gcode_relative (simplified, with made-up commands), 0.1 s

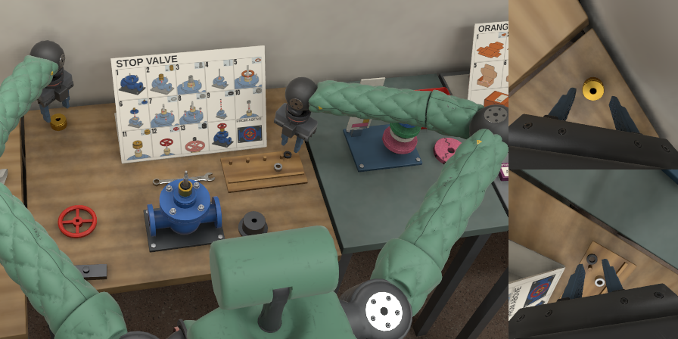R 741 -330 840, 0 0 -100, -78 -62 0, 32. L 1004 289 842, 1 1 -100, 59 -80 0, 62. Base. Camera -459 309 2437, 56 -25 -79, -29 -95 10

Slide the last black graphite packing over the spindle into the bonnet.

G4 P0
